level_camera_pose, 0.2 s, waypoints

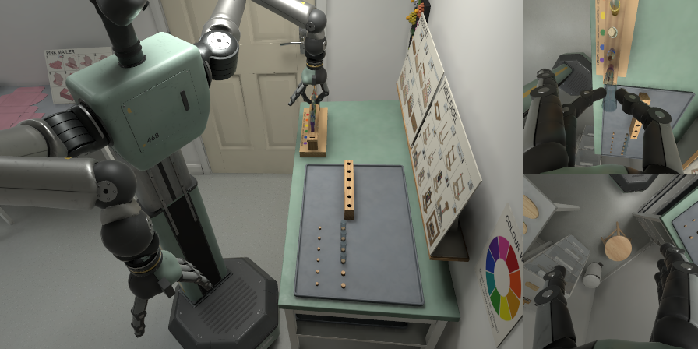R -266 691 361, 0 100 0, 72 0 70, 126, tips 0 -75 145, 23 74 147, 0 74 147, -23 74 147. L 94 868 1249, -5 100 0, 99 5 -14, 11, tips 0 15 144, 23 -83 144, 0 -14 145, -23 -87 142. Base. Camera 1114, -9 70 71, 99 12 0
R434673340500600500572500570126t500500500i500500500m500500500r500500500 L524717562495600500599505486011t500500500i500500500m500500500r500500500 B500500500

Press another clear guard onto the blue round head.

L523719571494600501599506486000t500478489i500494497m500533481
